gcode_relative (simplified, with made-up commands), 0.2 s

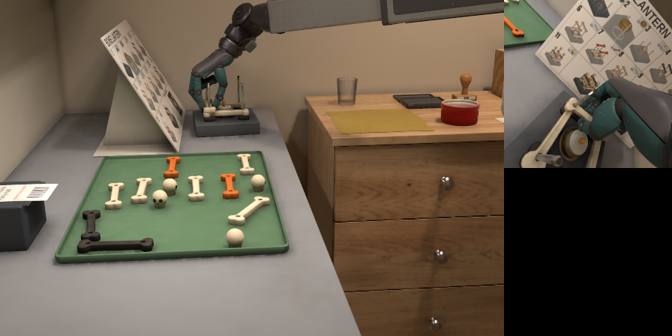R 849 -210 72, 1 0 -100, 81 58 1, 20, tips 15 31 122, 23 67 123, 6 65 123, -8 28 66, -17 31 57. Base. Camera 110 1231 431, 38 -87 -31, -92 -39 -2

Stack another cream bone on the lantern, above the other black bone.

G91 G1 X-0.2 Y0.1 Z8.8 A0.0 B0.0 C0.0 S21.3
M100 (index) 0.0 -1.0 0.1
M100 (ring) -0.5 2.4 5.6
M100 (little) 0.0 0.4 3.4
